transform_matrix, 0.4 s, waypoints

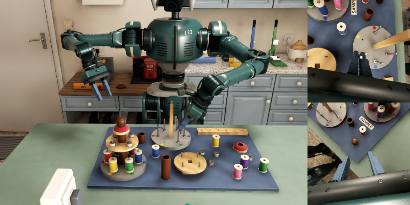R 382 -313 190, 27 39 -88, 82 -57 0, 45. L 521 10 120, -11 -49 -86, -98 21 1, 5. Base. Camera 1435 -65 643, -91 -3 -42, -3 100 -1
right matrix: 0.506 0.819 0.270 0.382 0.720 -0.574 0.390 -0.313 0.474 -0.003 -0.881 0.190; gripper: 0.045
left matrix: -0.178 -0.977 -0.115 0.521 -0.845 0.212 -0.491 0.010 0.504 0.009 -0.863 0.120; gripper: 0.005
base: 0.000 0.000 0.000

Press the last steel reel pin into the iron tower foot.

right matrix: 0.507 0.819 0.267 0.383 0.720 -0.573 0.391 -0.314 0.473 -0.006 -0.881 0.190
left matrix: -0.389 -0.892 -0.230 0.503 -0.771 0.451 -0.450 -0.045 0.505 0.002 -0.863 0.080; gripper: 0.000
